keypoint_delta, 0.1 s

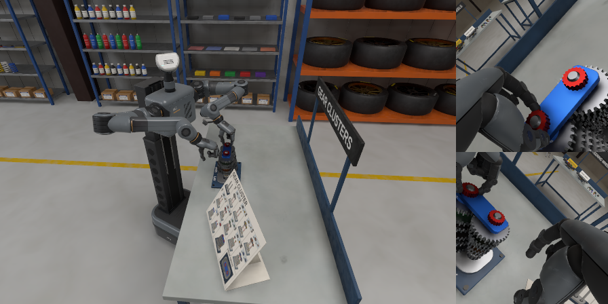R -93 771 1030, 3 100 2, 99 -4 16, 31, tips 17 14 123, 26 79 125, 6 43 74, -13 40 66. L -3 813 1226, 3 100 -2, -93 4 38, 17, tips 19 -22 124, 25 -66 125, 6 -44 68, -13 -40 60. Base. Camera 1881, 0 58 81, 100 0 0

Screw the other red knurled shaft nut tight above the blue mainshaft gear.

R500500501505499500496500498t500500500i500500500r500500499 L500501502517500494485501500t501463486i497536483m500500498r500499498 B500500500
